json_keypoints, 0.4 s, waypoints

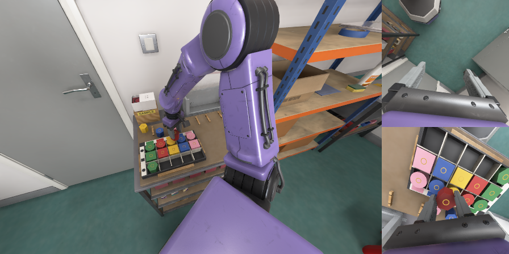R 432 -340 887, 1 -1 -100, -6 100 -1, 43. L 429 402 1100, 0 0 -100, 0 100 0, 94. Base. Head -50 47. Camera 101 -62 1380, 44 -53 -73, -77 -64 0
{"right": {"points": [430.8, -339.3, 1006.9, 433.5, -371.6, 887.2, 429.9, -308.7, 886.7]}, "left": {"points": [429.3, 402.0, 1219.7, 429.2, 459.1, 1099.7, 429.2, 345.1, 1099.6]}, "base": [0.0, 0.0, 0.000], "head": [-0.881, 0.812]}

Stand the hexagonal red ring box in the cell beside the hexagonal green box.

{"right": {"points": [381.4, -213.7, 996.8, 380.4, -242.8, 876.9, 382.2, -184.9, 876.8]}}
